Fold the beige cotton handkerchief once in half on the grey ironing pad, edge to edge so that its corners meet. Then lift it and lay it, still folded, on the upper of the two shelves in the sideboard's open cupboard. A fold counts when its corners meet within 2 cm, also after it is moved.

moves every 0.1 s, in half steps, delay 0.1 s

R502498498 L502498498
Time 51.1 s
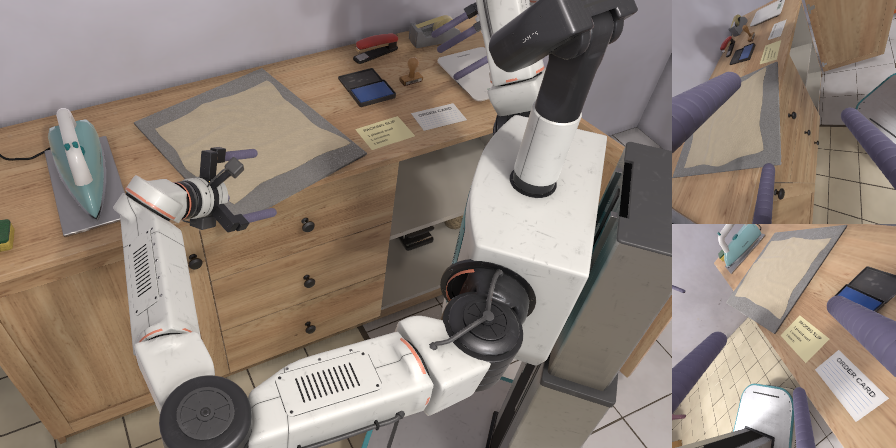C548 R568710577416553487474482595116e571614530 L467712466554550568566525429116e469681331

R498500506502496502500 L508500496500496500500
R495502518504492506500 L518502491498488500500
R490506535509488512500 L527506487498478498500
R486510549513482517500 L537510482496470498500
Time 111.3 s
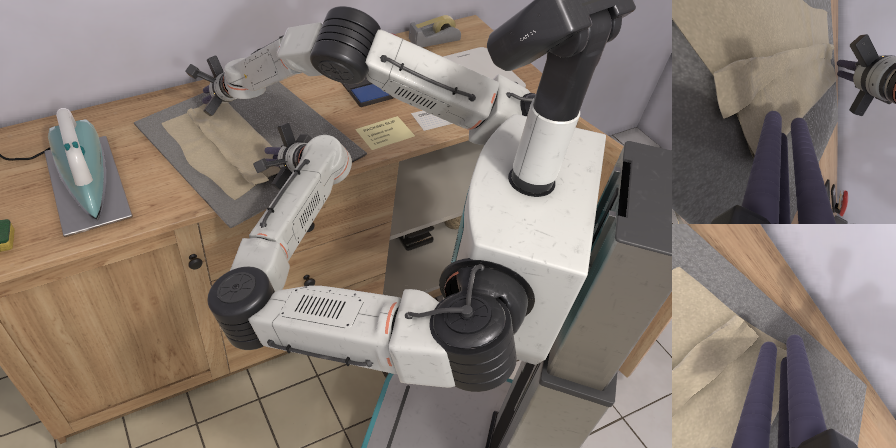C548 R423754590450564558461423551015e511655495 L467753532445554564467416543014e472715398

R502516498 L502518496
R502510496 L502510498
R502506496 L502508498
R502504498500500502506 L500506498500500500506
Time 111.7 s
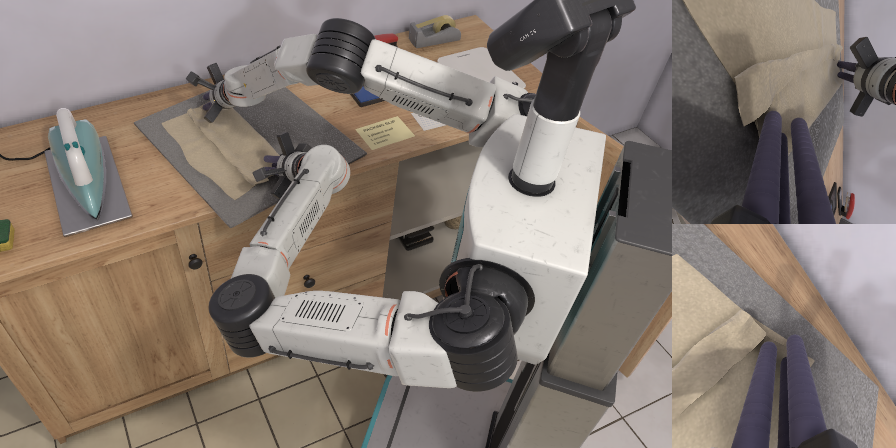C548 R423758590450564558461423551015e509659494 L467758531445554564467416543014e472718397

R502504498 L500504498
hold
L502508498
R504506498500500498514 L502506498498500500515
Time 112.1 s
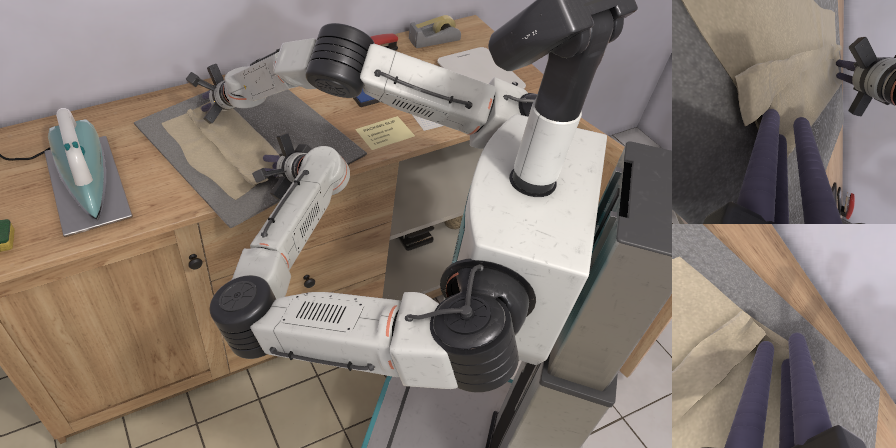C548 R422758590449563558461423550020e508660493 L466758531445554564468416543020e472718397

R498504496 L496504496
R496506496498502498516 L494508494498500498516
R490502494 L488504493
R490506496498500500516 L490506492496502498517
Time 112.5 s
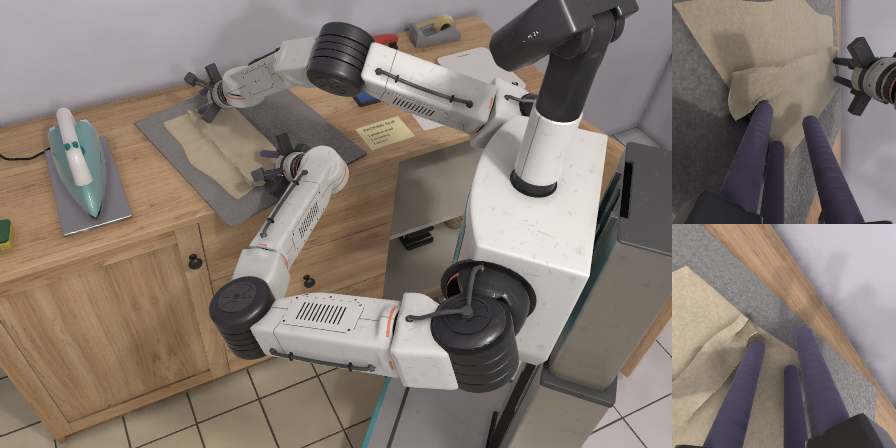C548 R422757589449563559461423550039e509659494 L466757531445553564468415542038e472718396

R488502495 L486504493
R490506494498502500515 L488506493496500498517
R486504495498500500500 L486504493
R490506494498500500516 L490506494496500500516
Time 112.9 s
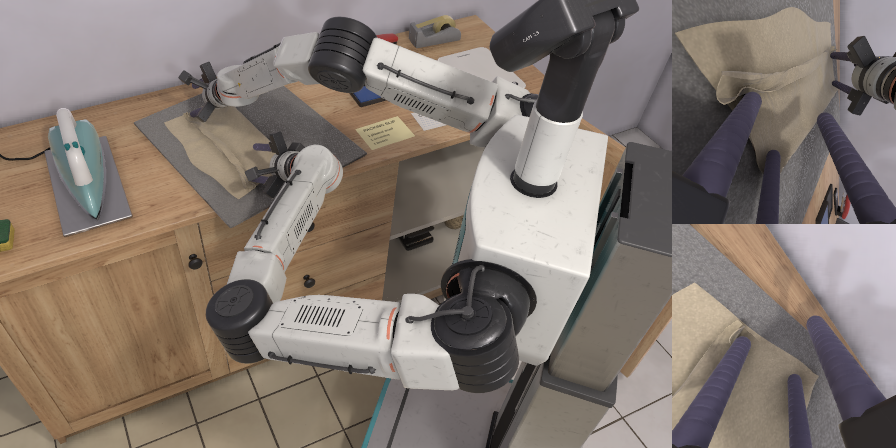C548 R418755588450563559461422550077e509659496 L462755529445553565467415542077e471717394

R488502495 L486504493
R490506494496500500516 L488506493496500502516
R486502495 L484504491496500502500
R490506496498500502508e499512512 L488506495496500500509
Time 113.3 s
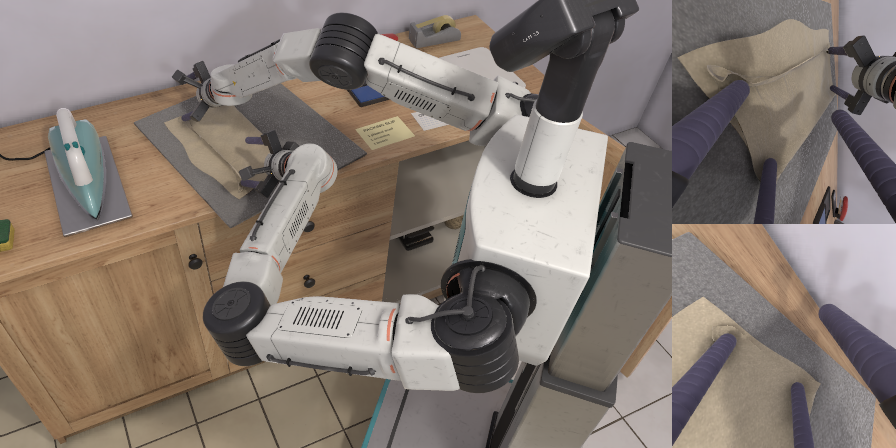C548 R416755587450563559461423550097e510658498 L460754529446554565467416542097e470716392

R486502493498500502500e496514504 L484504493
R488502495 L486502493
R492496496 L488496495
R496486496 L496488496
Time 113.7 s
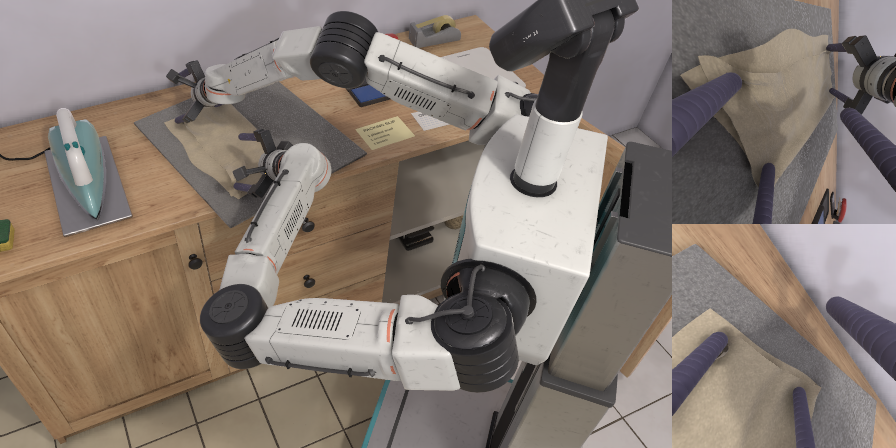C548 R412754586451564559460423550114e510659500 L457753527446554564466416543115e469716390

R500472498 L500474496e494478502
R504460498 L502460498
R504456496 L502454498
R502458496 L502458498
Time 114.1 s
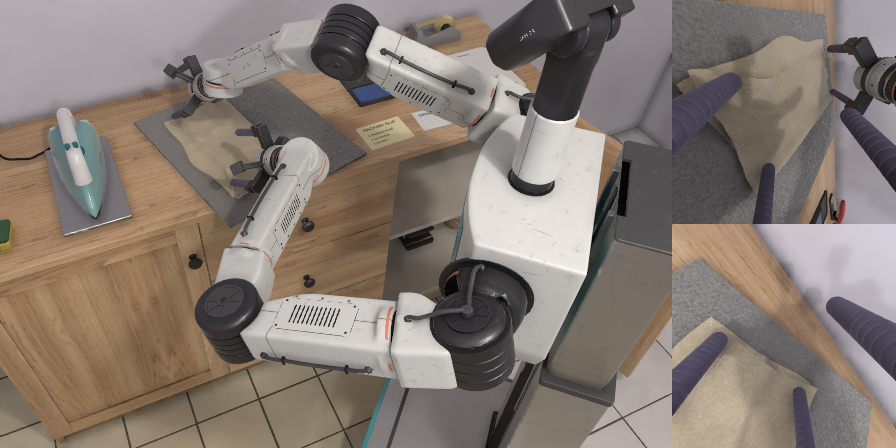C548 R412749586450564558461423550114e512655500 L456748527445554564467416544115e468712391

R502468498 L500468498
R502478498 L502480498
L502488498
R502494498
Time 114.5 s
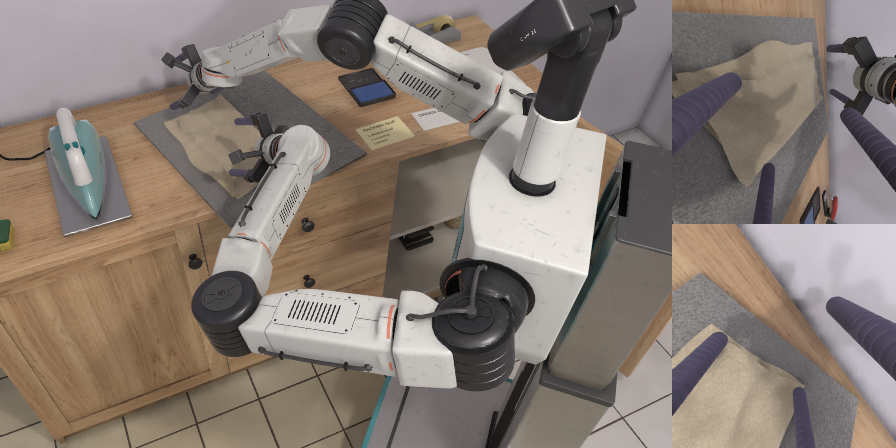C548 R412742586450564558461423551114e514650502 L456741527445555564467416544115e467708391

hold
hold
L493490480500500500494
L482478459500500500483
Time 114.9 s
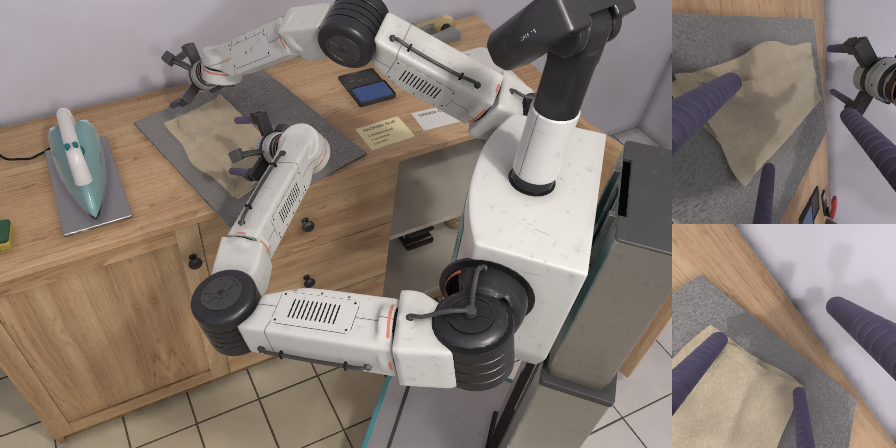C548 R412742586450564558461423551114e515649502 L456741526445555564467416544115e467707391

L471466437500498498500
L464462422500498498480
L460460414500498498500
R502498498500500500490 L458458410498498498496
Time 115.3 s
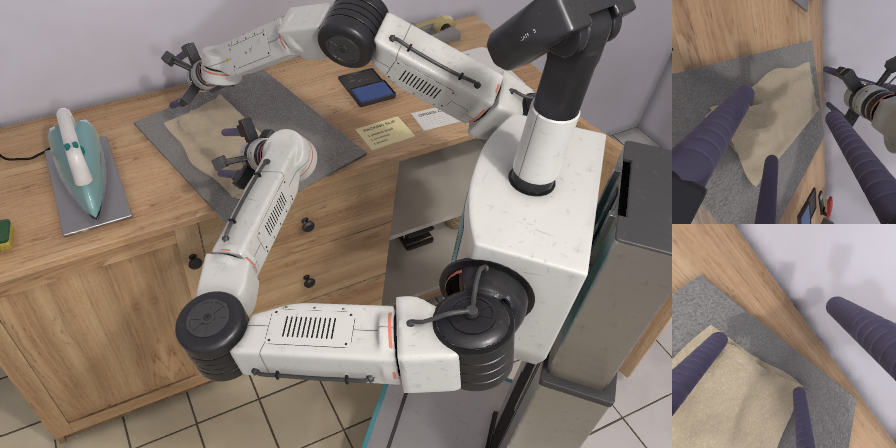C548 R412742586450564558461423551114e515649502 L449734512445555563466417543086e464704378

R502502496500506500500 L456464408498496498500
R502508492500512500471 L454472406498496498500
R501516486502518498500 L454482404498498496500
R501518484502524498483 L454484404498498496500
